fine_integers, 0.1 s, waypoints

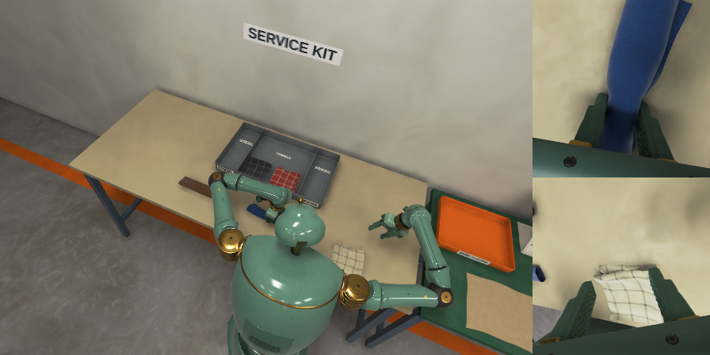R 454 -303 132, -2 44 -90, -3 -90 -44, 59. L 411 168 13, 2 16 -99, 100 -9 0, 31. Base. Camera -341 -5 1287, 60 17 -78, 35 -93 7
45381,-30332,13237,-26902,347,305,5903,41095,16798,1348,-22335,-20473,-1812,3061,0,0,0

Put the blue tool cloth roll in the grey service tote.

45389,-30299,13258,-26996,344,298,5903,41126,16769,2213,-22258,-20569,-1829,2169,11,7,2
